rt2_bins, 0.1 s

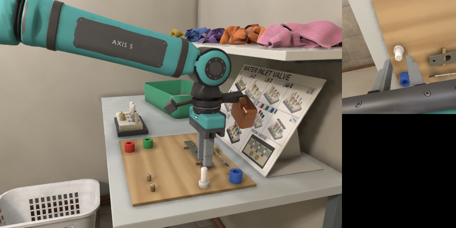R 727 -228 87, 0 0 -100, 32 95 0, 28. Camera 323 -680 376, 54 80 -28, 83 -56 -1

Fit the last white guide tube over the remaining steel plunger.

0 128 128 120 128 128 128 191
